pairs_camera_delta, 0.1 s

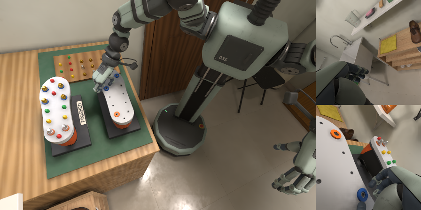R -221 -70 668, -15 52 84, -66 58 -47, 20, tips 13 17 91, 14 62 92, 6 37 61, -8 34 54. L 292 147 386, -15 51 84, 38 -76 53, 81, tips 13 10 103, 18 -89 104, 3 -89 105, -11 -90 102. Base. Camera 737, 15 -52 -84

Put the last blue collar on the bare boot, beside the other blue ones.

R: position x=+1 y=-4 z=-6 grip=-1 thumb thumb_x=+0 thumb_y=+0 thumb_z=+0 index index_x=+0 index_y=-1 index_z=+0 middle middle_x=+0 middle_y=+0 middle_z=+1 ring ring_x=+0 ring_y=+0 ring_z=+1 | L: position x=+0 y=+0 z=+0 rotation rx=-0.1 ry=+0.0 rz=+0.0 | base forward=+0 left=+0 turn_left=+0.0
